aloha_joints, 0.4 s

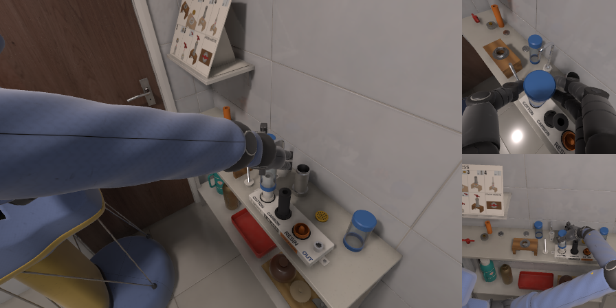R joints 9 130 -32 122 -4 23 -172, 631 -552 216, 56 40 -73, 60 -80 2, 50, tips 0 -37 176, 15 36 178, -15 36 178. Torso joints 546. Base. Camera 227 -919 716, 45 62 -65, 76 -65 -9
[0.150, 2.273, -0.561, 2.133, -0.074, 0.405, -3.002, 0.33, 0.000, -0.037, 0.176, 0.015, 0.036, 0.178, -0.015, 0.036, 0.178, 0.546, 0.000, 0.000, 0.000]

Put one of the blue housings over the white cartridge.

[0.015, 2.326, -0.611, 2.140, 0.108, 0.349, -3.003, 0.23, 0.000, -0.022, 0.173, 0.015, 0.024, 0.176, -0.015, 0.025, 0.176, 0.545, 0.000, 0.000, 0.000]
